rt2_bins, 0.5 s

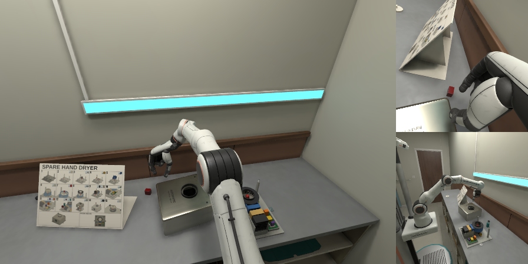R 741 169 170, -19 11 -97, 54 84 -1, 25, tips 21 34 176, 21 99 178, 9 62 105, -14 57 94, -30 55 84. Base. Camera 31 135 776, 86 -21 -47, -24 -97 0

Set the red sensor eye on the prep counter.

0 155 180 70 134 129 158 208 128 128 128 128 128 128 128 128 128 128 128 128 128 128 128 128 128 128
